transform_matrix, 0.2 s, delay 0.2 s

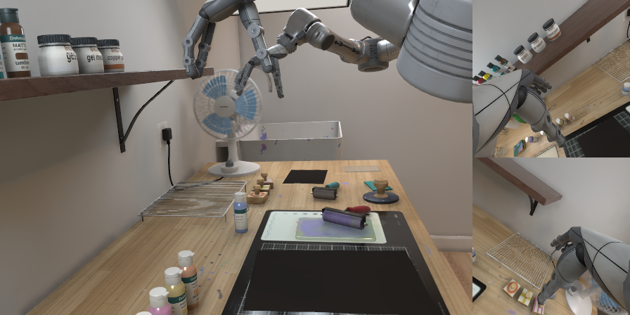R 651 -251 328, 12 11 -99, 99 10 13, 104, tips 9 -10 133, 25 112 135, 7 113 135, -11 113 131. L 605 296 406, 0 0 -100, -100 0 0, 104, tips 9 10 133, 25 -112 135, 6 -113 135, -11 -113 131. Camera 445 988 406, 22 -95 -21, -97 -21 -7
right matrix: -0.115 0.986 0.122 0.651 0.989 0.102 0.111 -0.251 0.097 0.133 -0.986 0.328; gripper: 0.104; thumb: 0.009 -0.010 0.133; index: 0.025 0.112 0.135; middle: 0.007 0.113 0.135; ring: -0.011 0.113 0.131
left matrix: 0.000 -1.000 -0.003 0.605 -1.000 0.000 0.001 0.296 -0.001 0.003 -1.000 0.406; gripper: 0.104; thumb: 0.009 0.010 0.133; index: 0.025 -0.112 0.135; middle: 0.006 -0.113 0.135; ring: -0.011 -0.113 0.131

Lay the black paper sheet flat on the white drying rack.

right matrix: -0.452 0.841 0.298 0.688 0.876 0.354 0.328 -0.122 0.170 0.409 -0.896 0.271
left matrix: 0.000 -1.000 -0.002 0.605 -1.000 0.000 0.000 0.296 0.000 0.002 -1.000 0.405
